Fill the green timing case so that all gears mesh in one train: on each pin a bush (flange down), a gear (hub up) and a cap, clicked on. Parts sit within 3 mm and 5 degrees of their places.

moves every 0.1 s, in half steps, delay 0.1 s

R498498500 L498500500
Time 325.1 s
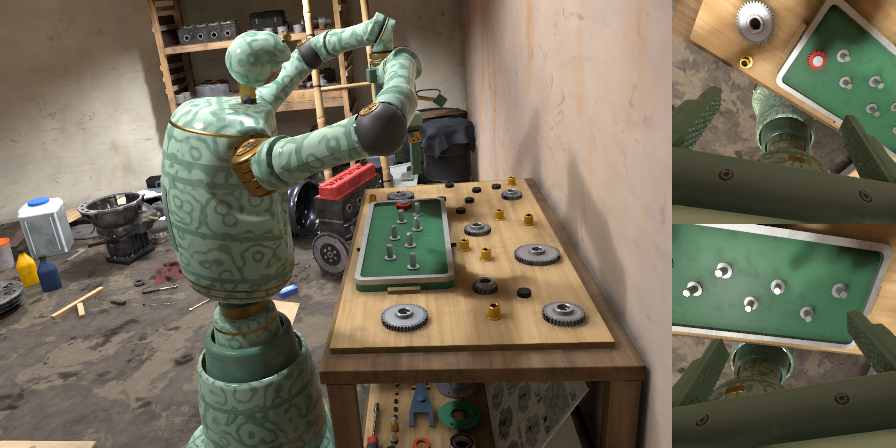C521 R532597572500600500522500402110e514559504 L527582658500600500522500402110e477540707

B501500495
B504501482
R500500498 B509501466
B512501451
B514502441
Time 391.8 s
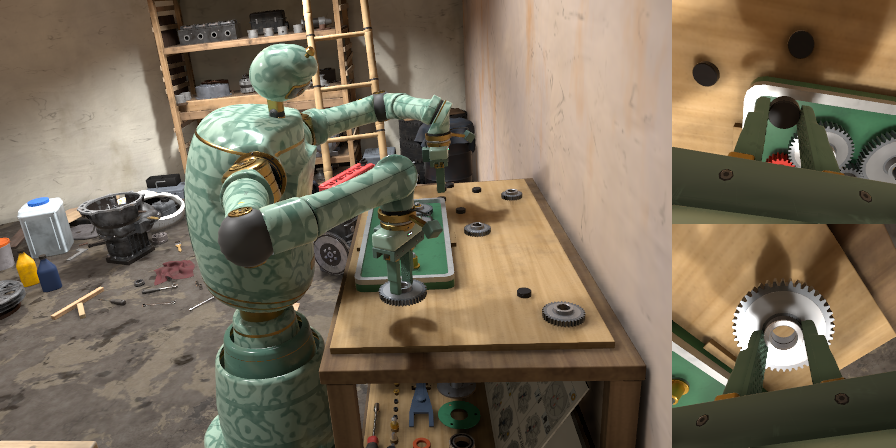C521 R518635499499600500441500419033e456586462 L557636638501600500480500402026e527585703

L449494467500504502500
L467498478
L482498490
hold
hold
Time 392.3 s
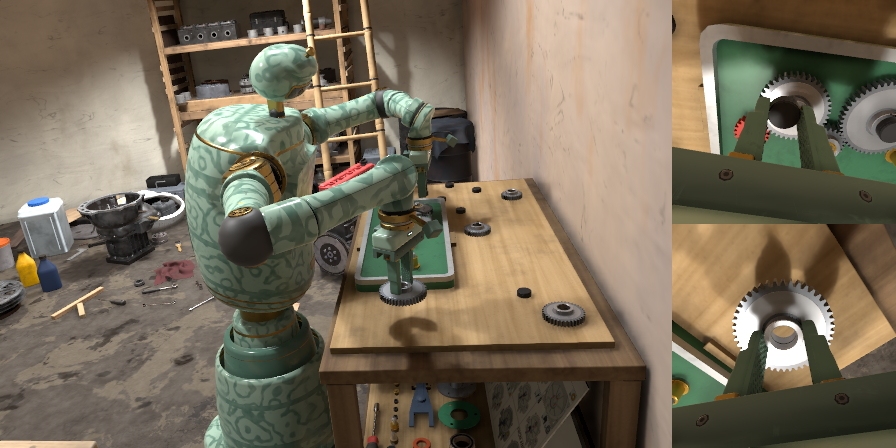C521 R518635499499600500441500419033e456586462 L545635630500600500477500403026e529582700

hold
L487500494
L474502490
L474510490
L483518492
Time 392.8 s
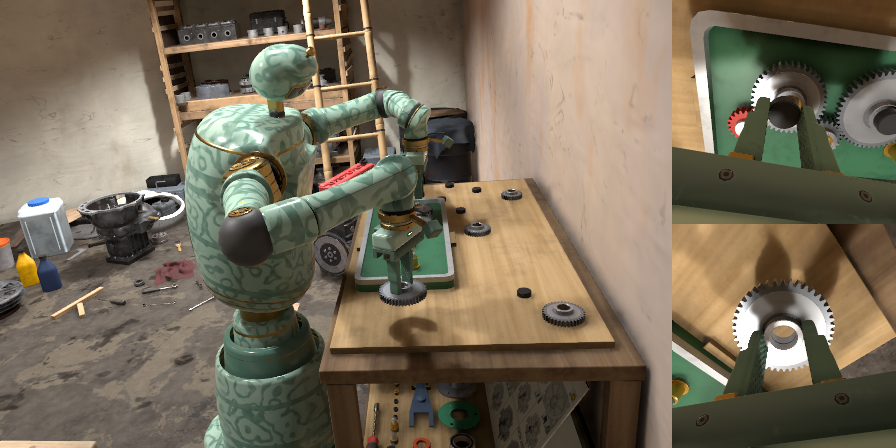C521 R518635499499600500441500419033e456586462 L542636628500600500477500403026e530582699

L492520497
L496516501
L498516500
L498518500
L498520500e500522502
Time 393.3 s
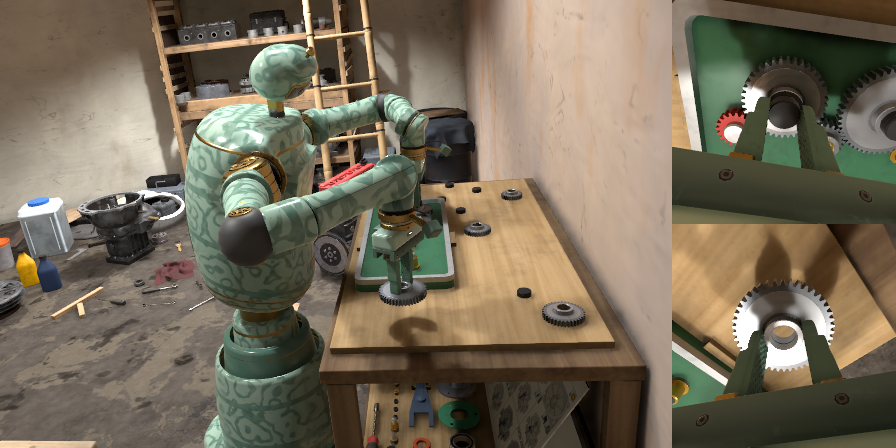C521 R518635499499600500441500419033e456586462 L541641627500600500477500403026e530584698

L498522500
L498524502
hold
L498514502
L498508502
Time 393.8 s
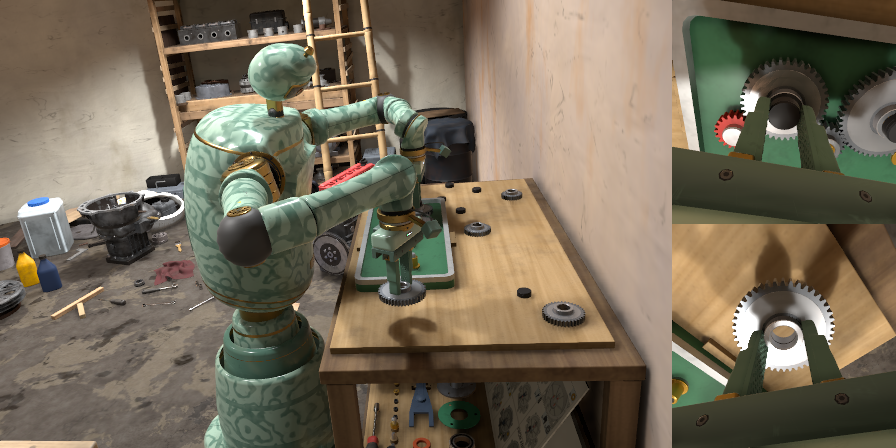C521 R518635499499600500441500419033e456586462 L541641627501600500477500403026e530586698

L498506500
L498506500500500500500
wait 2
L498500500
L498496500
hold
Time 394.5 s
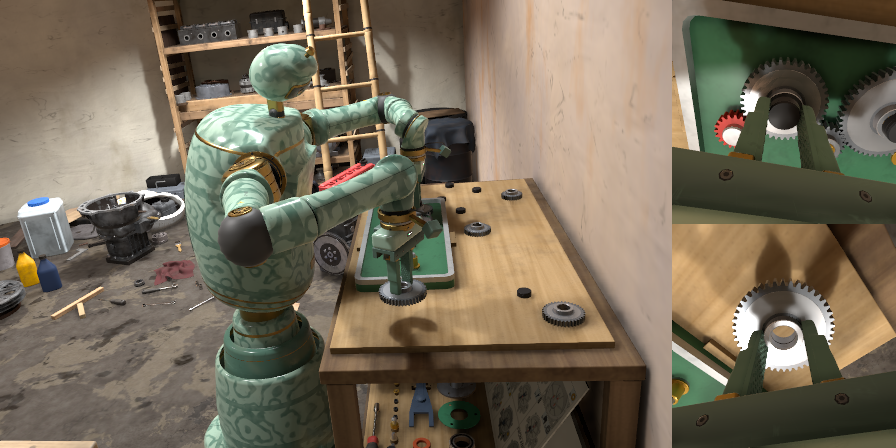C521 R518635499499600500441500419033e456586462 L541641627500600500477500403026e530586698

L498494500
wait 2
R498494512500498498500 L498498500500500500510
R498494527500494498500 L498500500500500500509
R497492547500490500500
R497492567500484500500
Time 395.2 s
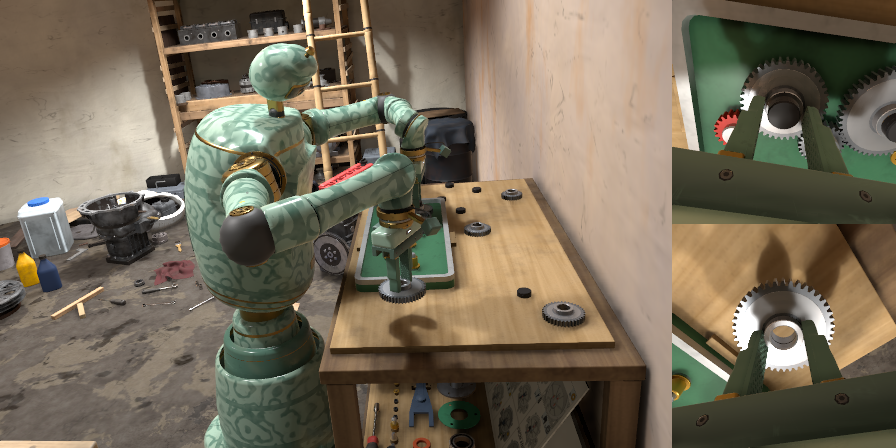C521 R518635501500600500443500418033e458586462 L541641627500600500477500403035e530586699

R498490583500478500500e556482512
R495488594500474500500e570476520 L498496502
R494488598500470500500 L500486502
R494490598500470500500 L507476503
R496490587502476500500 L526474510500498498500
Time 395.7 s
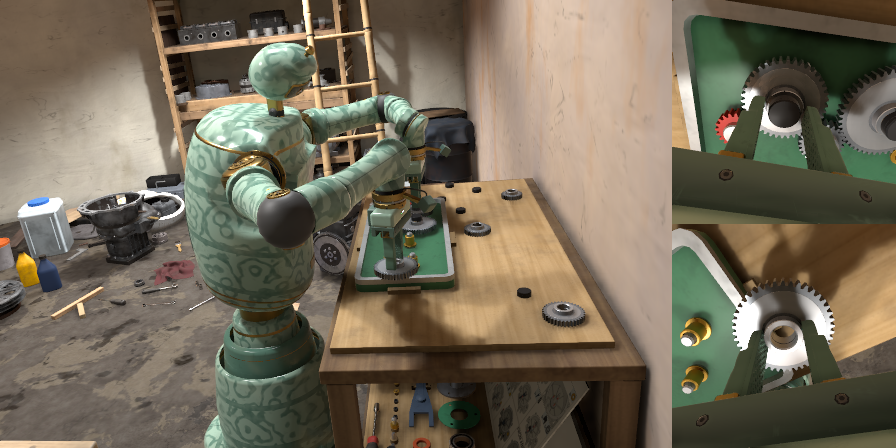C521 R516633527500600499465499406033e479581469 L541640627500600500477500403035e530584698

R499490575502482500500 L551476521500498498516
R498490555500488500500 L575480528499496496500
R497492535500492500500 L592486533499494494500
R498494516 L600494536499492492500
R499496504 L602496536499490492500
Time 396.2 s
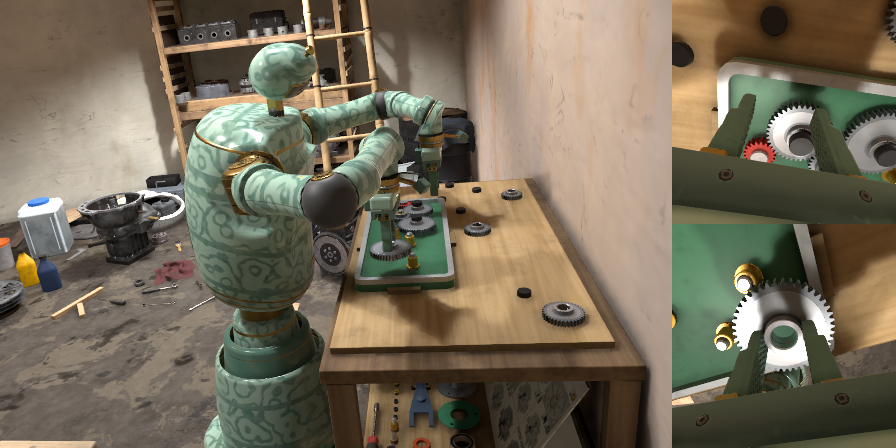C521 R516632542500600499477499403033e490579475 L557635634503600500480500402051e529583700

L602498538499490492500e508518489
L602500538501490490500e512520482
L602500538501492490500
L602500536499492490500
L602504536499492490500
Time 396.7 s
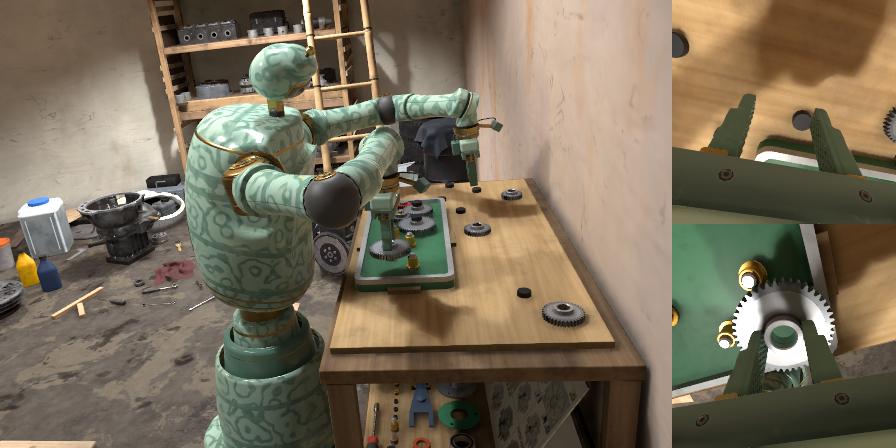C521 R516632543500600500477500403033e490579475 L588634645510600499489500401051e532588694

L600510536501492492500
L587520530501492492500
L568526523499494492500
L543528516
L520526509501498496500
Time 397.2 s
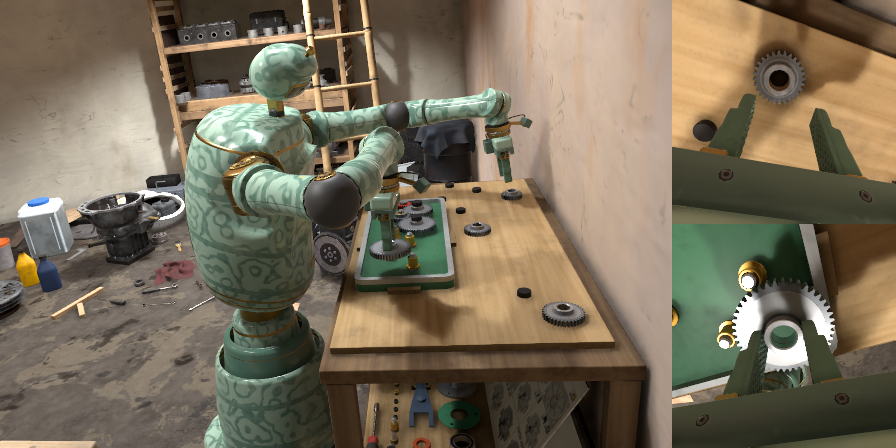C521 R516632542500600500477500403033e490579475 L610638653514599499496500400051e537591683

L507518503
hold
hold
hold
R500496514 L500514500
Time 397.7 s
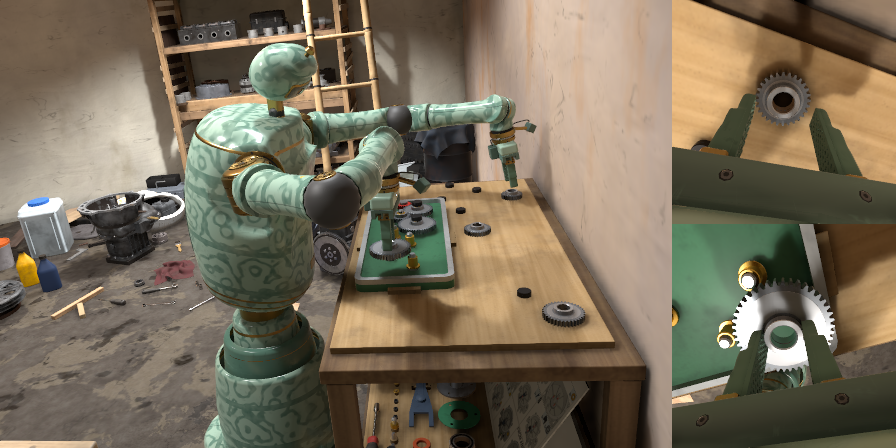C521 R516632542500600500477500403033e490579475 L613642655516599500497500400051e537593681

R500496530500498500500 L500530500
R501494550500494500500 L500534500
R503496564500492500500 L500530500500500500460
R501500564500494500500 L498516500500500500460
R502504556502496500500 L498504500500500498460
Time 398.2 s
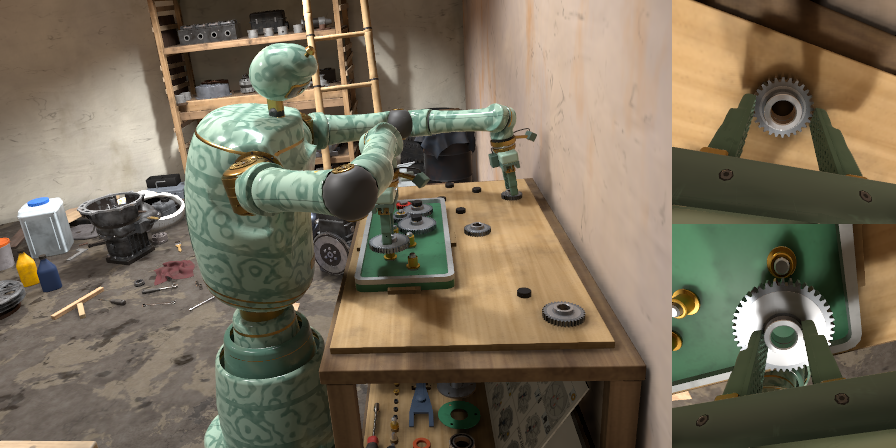C521 R517632554500600499481499402033e503579486 L613650654516599500497500400032e537596680

R501512534 L498502502500500500490
R500520512500498500500 L498502502500500500490
R498520502 L498502502500500500490
R498514500 L498500502
R500510500 L498490502
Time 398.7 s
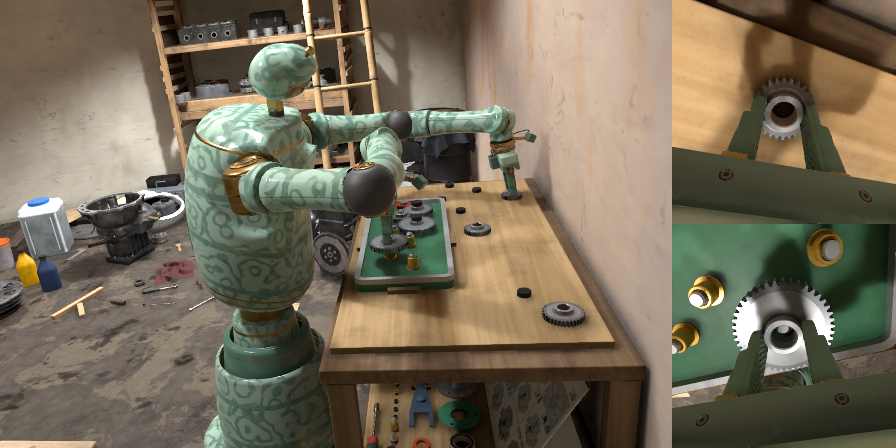C521 R517637561499600500483500401033e506581490 L613650654516599499497500400033e537596681

R498512500 L498476502
R498516500 L498450500
R496520501 L498434498
R498524500 L500440498
R498532498500500500510 L500460498
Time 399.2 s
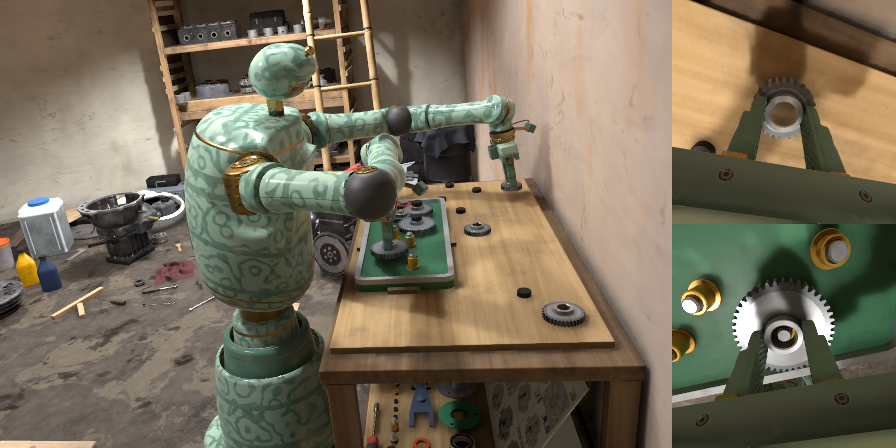C521 R517641561500600500483500401033e507584490 L613639655516599499497500400033e537591681

R498532498500500500508 L500480500
R496528499
R498524500500500502500 L500496500
hold
R498514500
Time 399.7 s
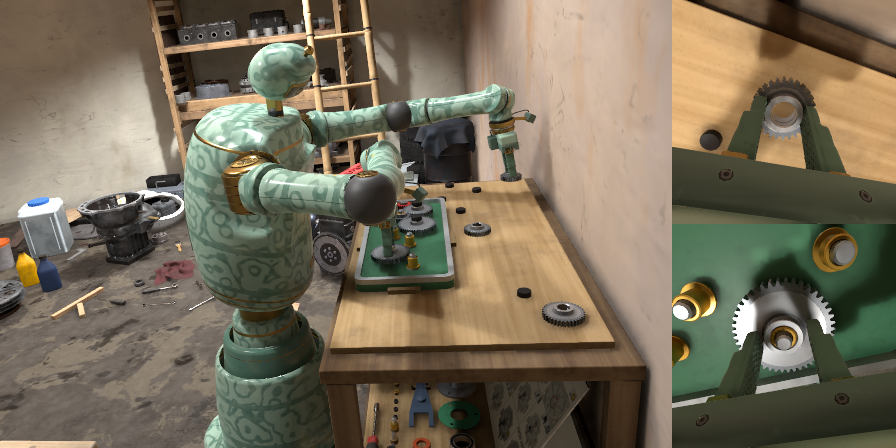C521 R517643561501600500483500401042e507585489 L613635655516599499497500400033e538590681

R498506498
R496504499
hold
hold
hold
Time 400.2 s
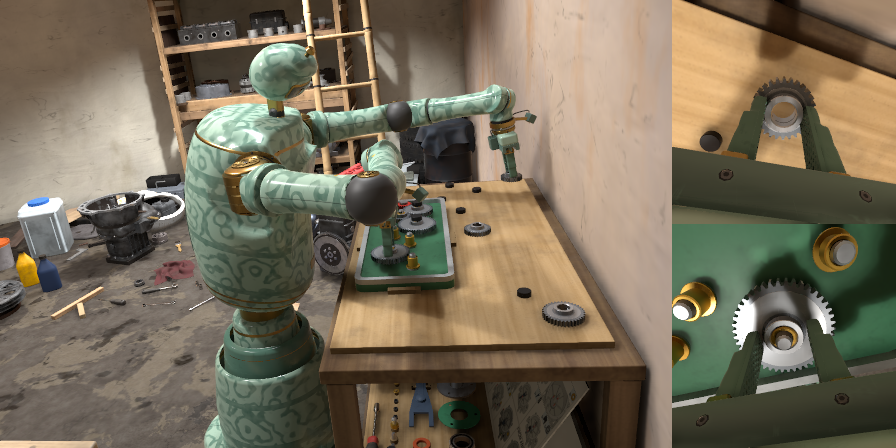C521 R517643561500600500483500401042e507585489 L613636655516599499497500400033e538590681

R498492500 L489496492
R500480500 L475496483
R512472498 L456496472500498500500
R530472496500502500510 L438496462500496500500
R556476494 L425496452500496502500e487488536
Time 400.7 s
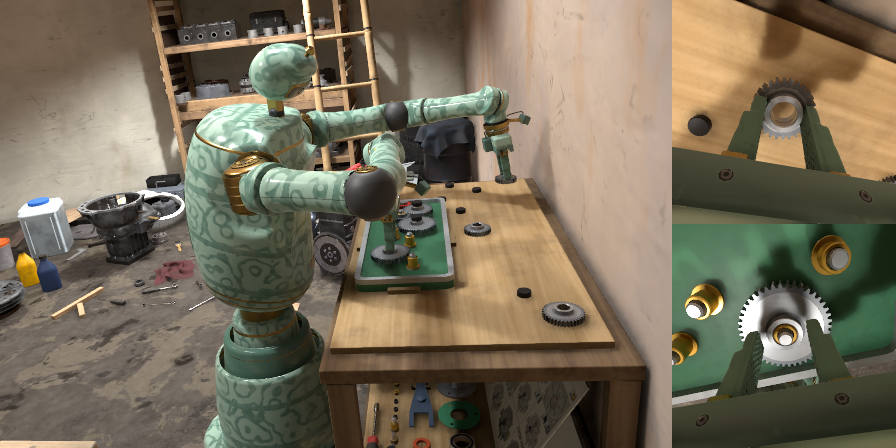C521 R519639560500600500483500401041e507583490 L606635650517599500498500400033e536590685

R578480491500502500500 L417496445500496502500
R591486489500504500500 L413494444500494502500
R597488488 L413494444498494502500
R600490490500504498500 L413496444498494502500
R600492490 L413494444500494500500
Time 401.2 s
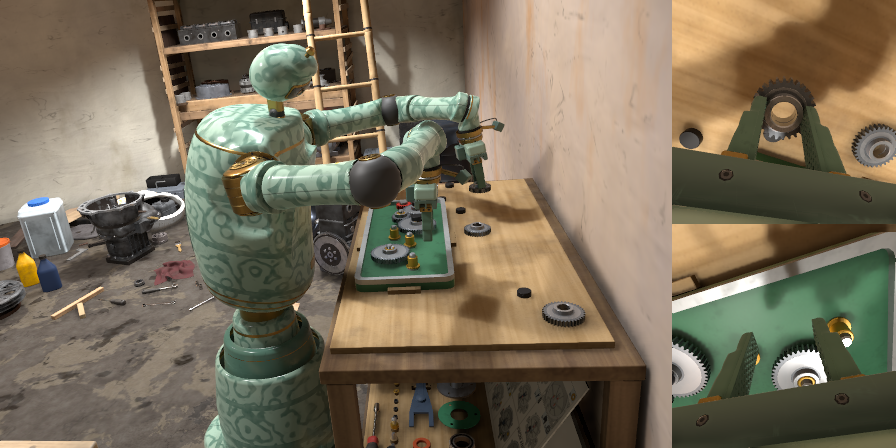C521 R543634558499600500480500402051e509579493 L584635634517599501503500400033e533587692

R591494489500504498500 L413494444500492500500
R578494491 L413494442498492502500
R556494494 L413494442498494502500
R536496497 L411494442500494502500
R516498498 L411494442500494500500
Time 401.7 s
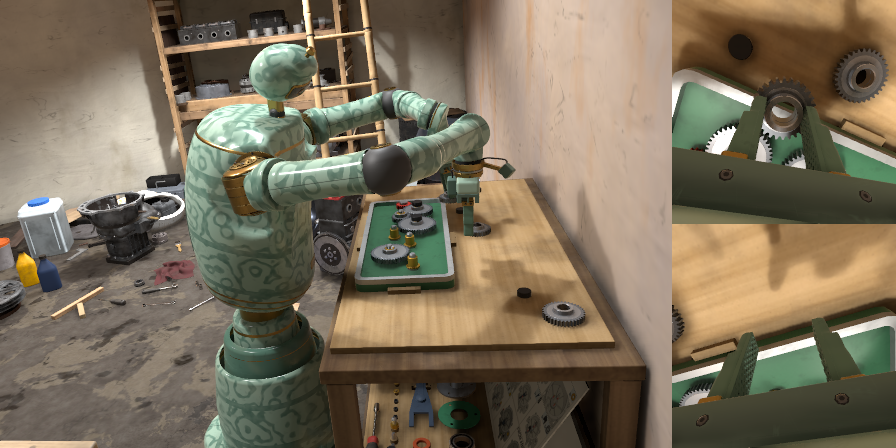C521 R563633556499600500478500402051e515577503 L560634618516599501509500400033e534581688

R504500499500502498500 L413494442500494500500
L413494444500494500500
L413494444500494500500e509476436
L420496449e507482436
L433496455498496502500e502480443
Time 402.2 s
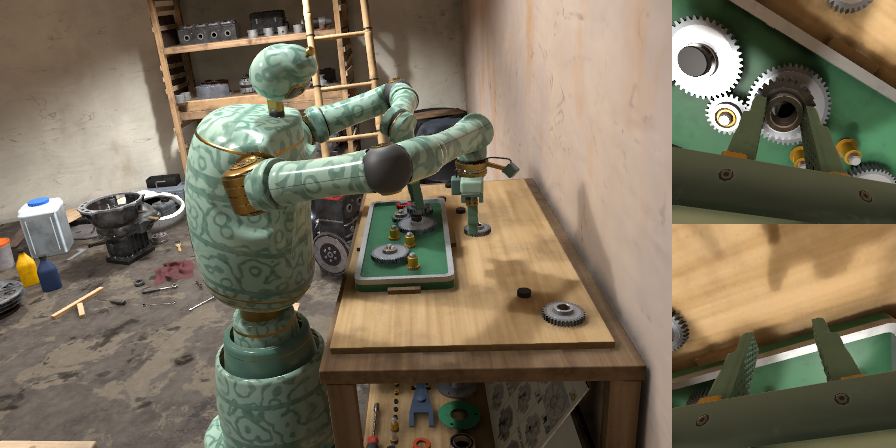C521 R565633556500600500477500403051e515577504 L537633603517599503515500401033e537573674

R498498500 L451496469
L469496480
L484498490500500500500
hold
hold
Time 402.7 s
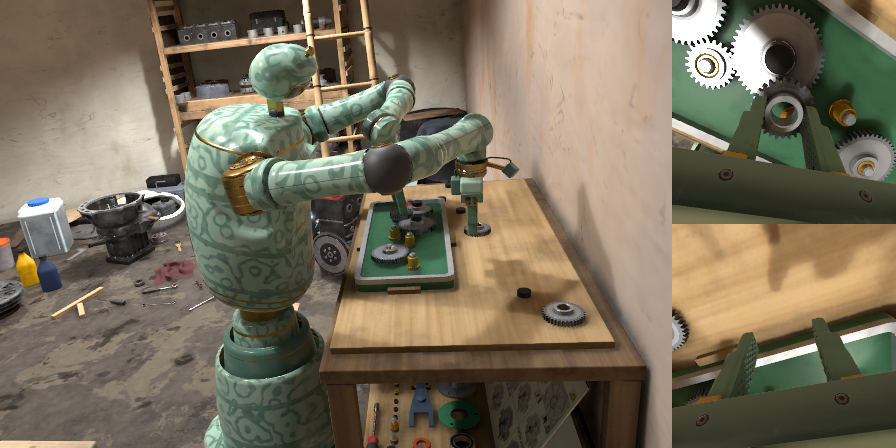C521 R565633556500600500477500403051e515577504 L528633596516599503516500401033e538569663

hold
R501500510 L491498491500496500500
R506504525 L479498483500492500500
R510508545 L472500476500490498500
R515512561 L470504474500488500500
R521516576 L479514483500492500500
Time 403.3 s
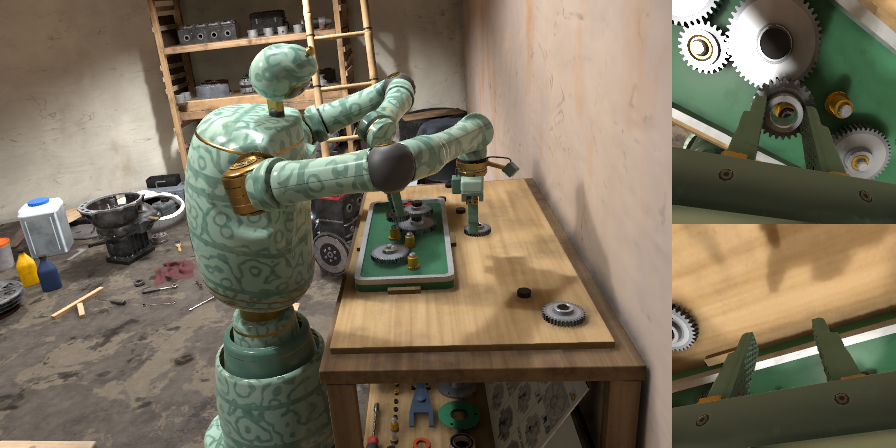C521 R566634562500600500477500403051e518577509 L524633593516599504521500402033e537567658

R525520587 L491520495
R525520593 L498520500
R523518592 L498514500
R521516580 L498512500
R518514568 L498514500
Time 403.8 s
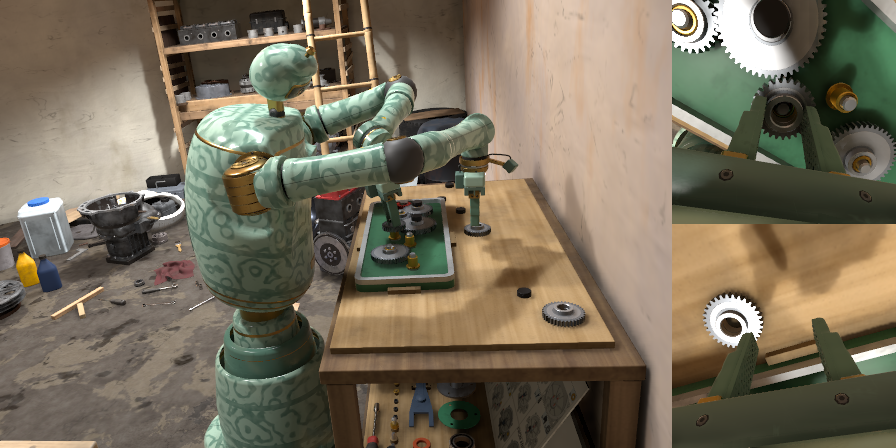C521 R573639585499600500477500403051e524581532 L522638590516599504525500403033e538568654

R513510551 L500516500
R508506531 L500516500500500500510e507520503
R504500514 L498508500500500500508
hold
R500498500
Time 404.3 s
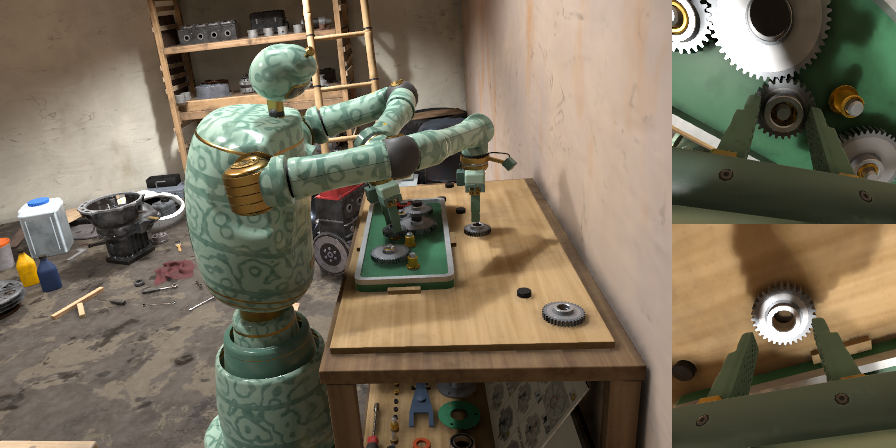C521 R576642597499600500477500403051e525584546 L522641590516599504525500403042e538572653

hold
hold
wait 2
L498504500497500508500
L498502500496500517500
L498502502495500521500
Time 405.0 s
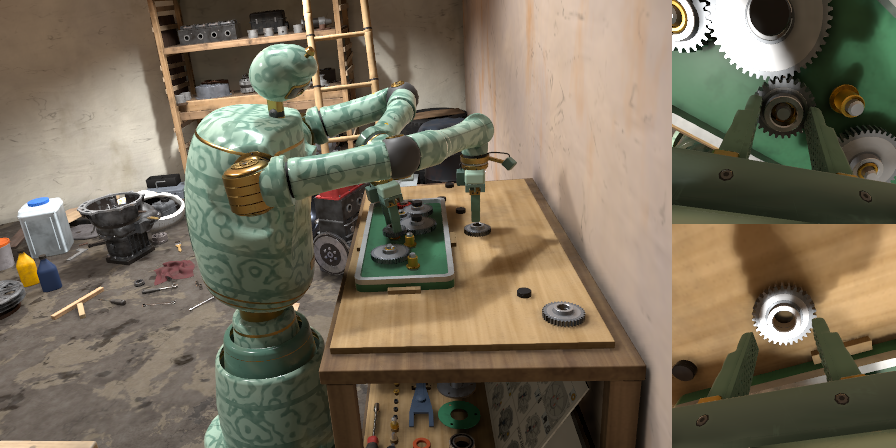C521 R576642597500600500477500403051e525584546 L522641590511599503525500403041e539573654

L498502500495500519500
L496512501498500512500
L496522501
L496532501
L498536502
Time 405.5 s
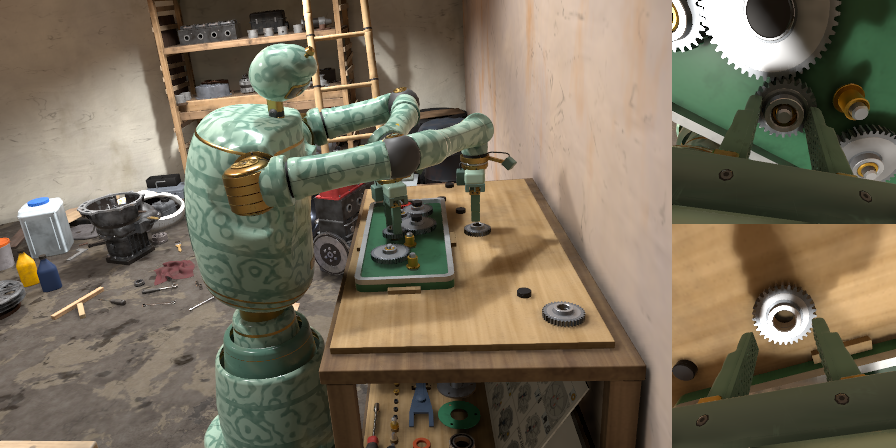C521 R576642597500600500477500403051e525584546 L522643590501600500525500403041e540578659

hold
hold
L498518502
L498508500
hold
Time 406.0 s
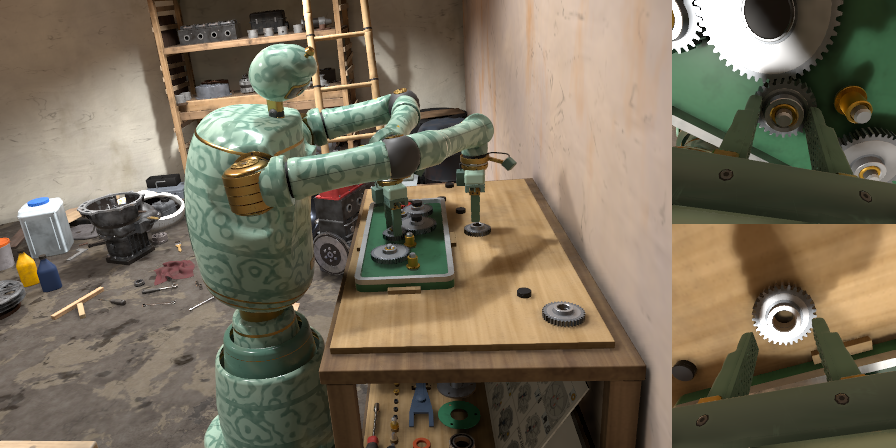C521 R576642597500600500477500403051e525584546 L522644590500600500525500403041e540579659

L498506500
hold
hold
R502516498 L498494500
R502532498 L499480504
R502534498 L501472518500504500500e497484521
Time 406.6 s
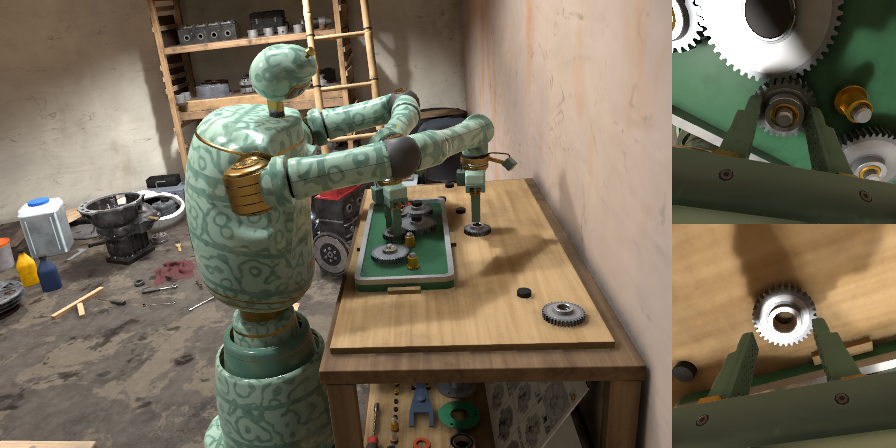C521 R576643597500600500477500403051e525584546 L521643590500600500525500403041e540578659

R500528500500500500460 L499472536500510500503e498490541
R498516500500500500460 L502474556500520500500e496496559
R498506500500500500460 L504480568500530500500e494504572
L506486570500536500500
L506488568502536500500
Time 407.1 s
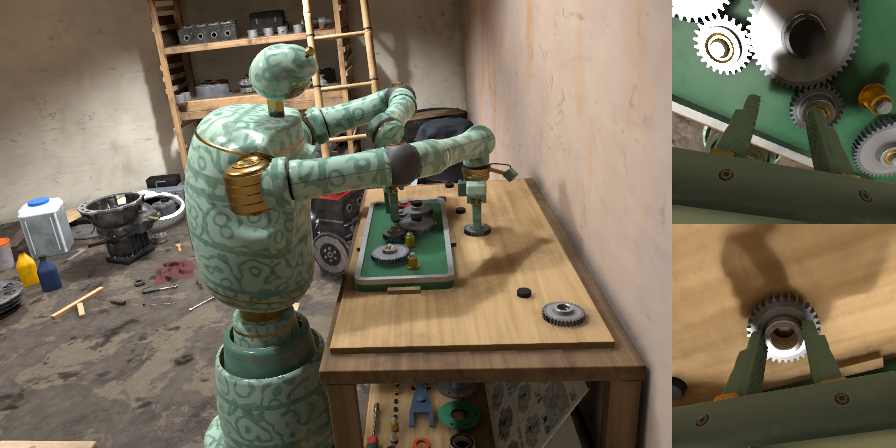C521 R576649597500600500477500403033e525588546 L522636604500600499507499400044e538577676

L504488568502536500500
R498502500 L504490568502532500500
R498492500 L504494556502524502500
R498476498 L503496538500514502500
R495458493 L501496518500506500500
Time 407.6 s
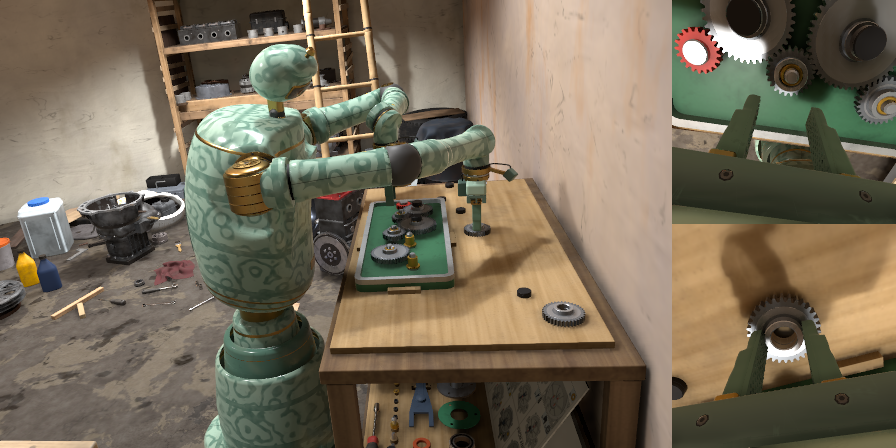C521 R576649597499600500477500403034e525588546 L523634620500600500480500402044e533578691

R486448484
R471450470500502500500e498474446 L498500500502500500500
R457458456
R445468439500504500500
R433474429498506500500
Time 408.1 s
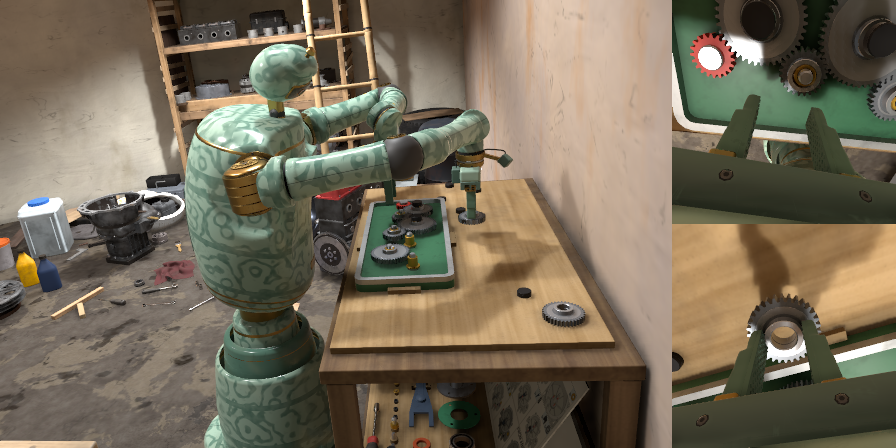C521 R569637588500600500476500403034e524579529 L523634622500600500477500403044e532578693

R428482423498506502500
R428486421500506502500
R426490422500506502500
R427490424498506502500
R433490429498506502500
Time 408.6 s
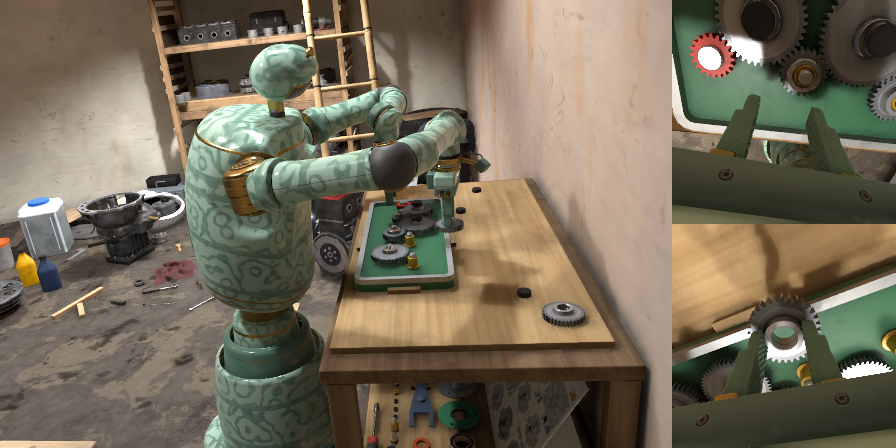C521 R552633569501600500471500404034e517577506 L523634622500600500477500403044e532578693

R443492437e456506434
R457494456500502502500e465508450
R472496472
R486496488
R495496497
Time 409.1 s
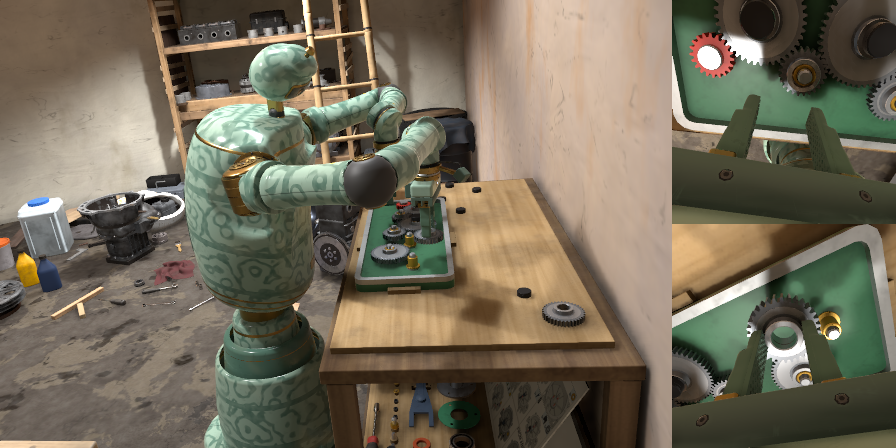C521 R539632554500600500468500405034e506578490 L523634622500600500477500403044e532578693

hold
hold
R489498492500502498500 L509500509
R475498481500504498500 L525502521e491518521
R461498469500508500500 L545502534
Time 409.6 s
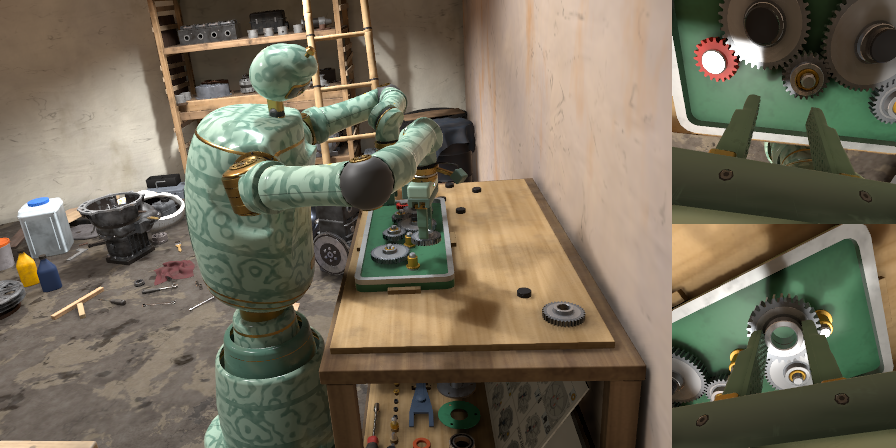C521 R537632553500600500467500406034e505578489 L525634624500600500477500403044e531579694

R456500462500510502500 L565504547500498500500
R466510471500508502500 L577506558500496500500
R480520485 L584508565500496498500
R491522495 L588508568500496498500
R496518499 L588506566
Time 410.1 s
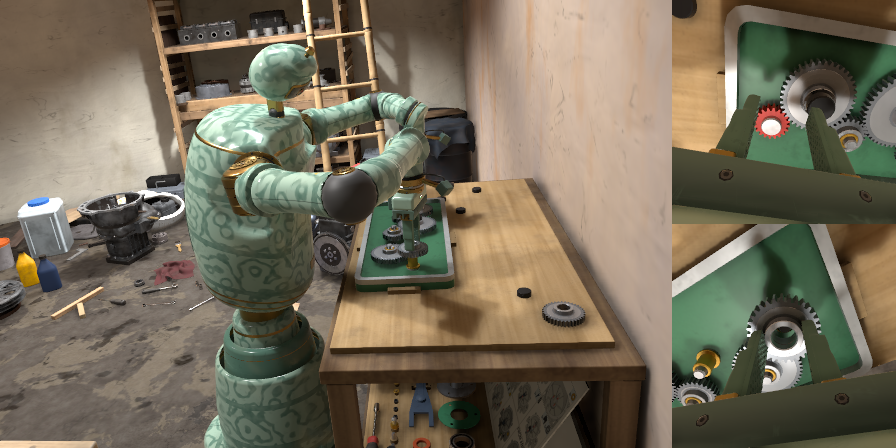C521 R529635545499600500461500408034e498580481 L545636639500600499480499402044e525585706

R498516500 L588506564502496498500
R498514500 L588506566502494498500
R498516500 L588506566
R498522500 L588508566500496498500
R498526500500500500500 L590510564502496498500
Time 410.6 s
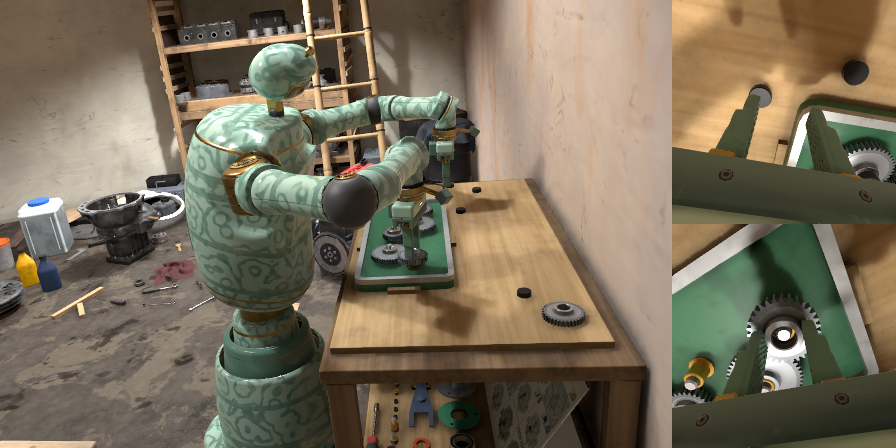C521 R529640545500600500461500408034e498583481 L571638659500600499484499401044e521589711

R498532500500500500510 L588510562502496498500
R498536498500500500508 L583512557
R500530498 L572516550502498498500
R498522498 L551518535502498498500
L531516518
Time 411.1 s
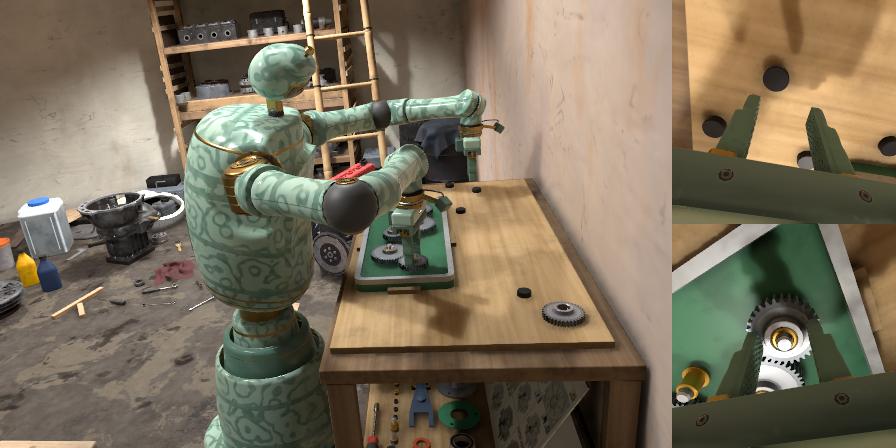C521 R529643546501600500461500408042e498585480 L590642675500600500487500401044e526592705

R498514498 L515510506
R498506498
R498504498500500502500
hold
hold
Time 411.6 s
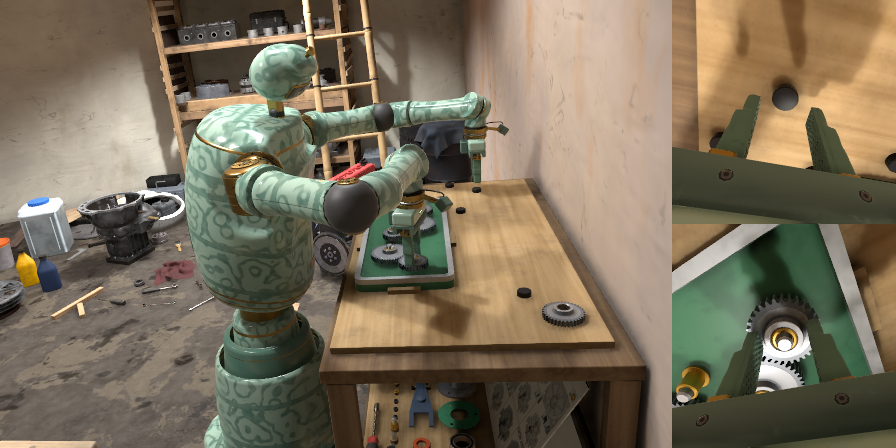C521 R529643546500600500462500408042e498585480 L592644676500600500487500401044e527593704

hold
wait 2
R498492498 L500508498
R500482498 L500520498
R511478490 L498530498
R523482479498502500510 L498536498
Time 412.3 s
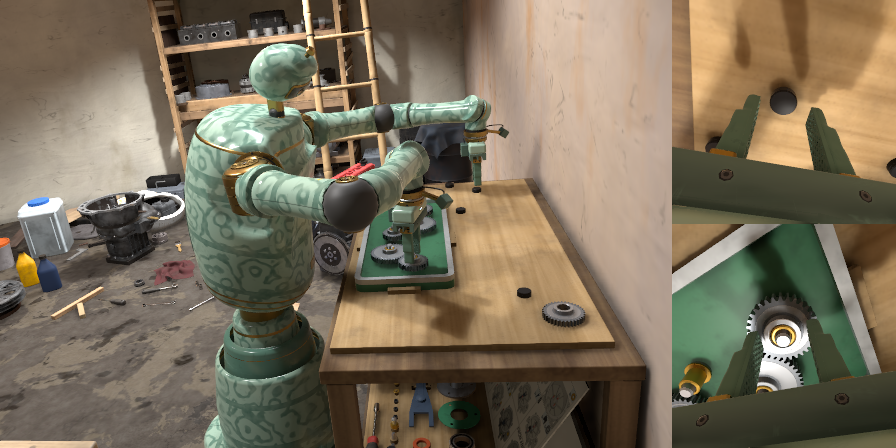C521 R530640545500600500461500408042e497583480 L592648675500600500487500401044e526595704

R541490460498506498500 L498530498
R557496445497510494500 L500520500500500500460
R568500436495512493500 L498510500500500500460
R575502431495514493500 L498502500500500500471
R577502428495516493500
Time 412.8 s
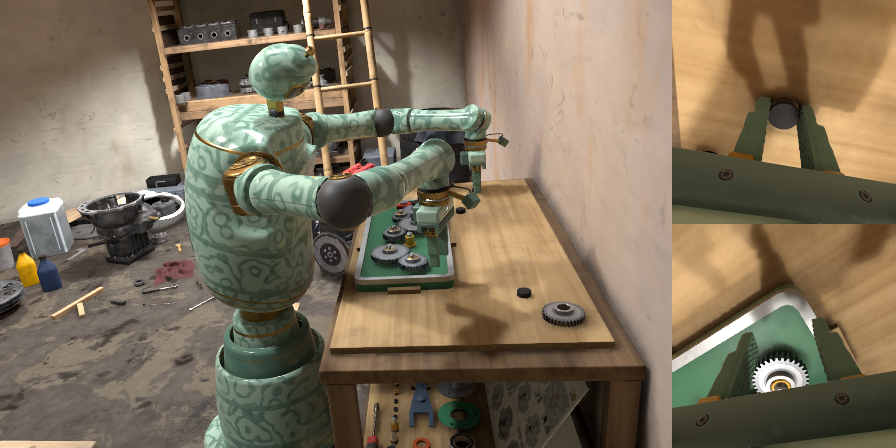C521 R546639530504600497453499412052e495581479 L592652675500600500487500401026e526597704

R576504427493518491500
R579504428492518489500
R579504428492518489500 L500500500
R577504428493520491500 L500488500
R577504428493518491500 L498470500
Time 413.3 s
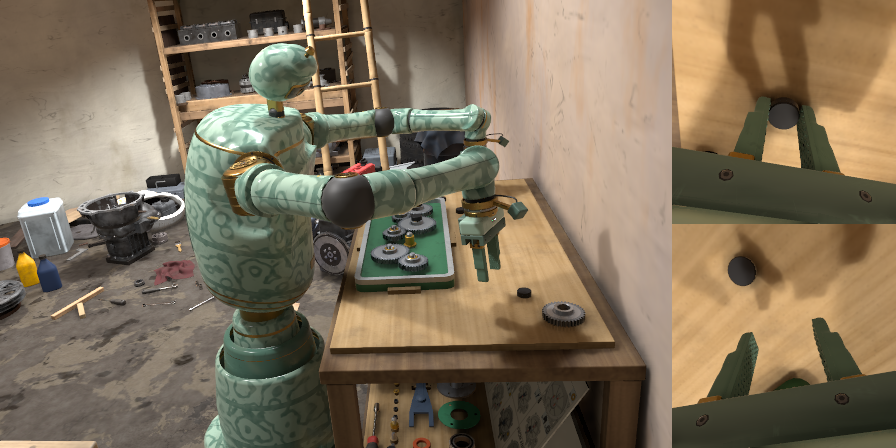C521 R566641512510599491439499421052e497582480 L592652675500600500487500401026e526597704

R577502428492516489500 L493452495
R575502429493516491500 L488444486
R569504434495514493500 L478448473500502500500
R561504445495510493500 L466458460
R543502460495506495500 L452468446498504502500
